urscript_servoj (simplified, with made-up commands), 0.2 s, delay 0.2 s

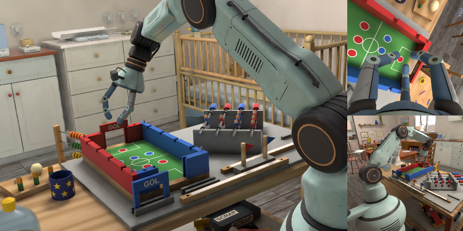R joints 84 44 67 41 70 -16, 176 -616 145, 46 1 -89, 11 -99 5, 28, tips 0 -22 146, 18 11 146, -20 13 147. Torso joints 163. Base. Camera 519 505 489, -41 -87 -29, -89 44 -7
servoj([1.4575, 0.7641, 1.1730, 0.7171, 1.2296, -0.2718])
rq_move(204)
set_thumb([0.000, -0.022, 0.146])
set_index([0.018, 0.011, 0.146])
set_middle([-0.020, 0.013, 0.147])
set_torso([0.163])
set_base([0.000, 0.000, 0.0000])

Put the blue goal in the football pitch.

servoj([1.4291, 0.4692, 1.7041, 0.8480, 1.0874, -0.4522])
rq_move(206)
set_thumb([0.000, -0.021, 0.146])
set_middle([-0.019, 0.011, 0.146])
set_base([0.000, 0.000, -0.0001])
